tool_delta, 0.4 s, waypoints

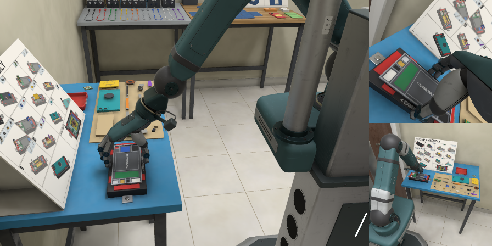R -135 509 635, 0 100 0, -99 0 -14, 80, tips 15 -1 124, 21 93 126, 4 95 125. Base. Camera 542, 1 53 85, 100 -3 0

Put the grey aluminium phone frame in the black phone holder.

R500494493500500500499t500500500i500500500m500499500
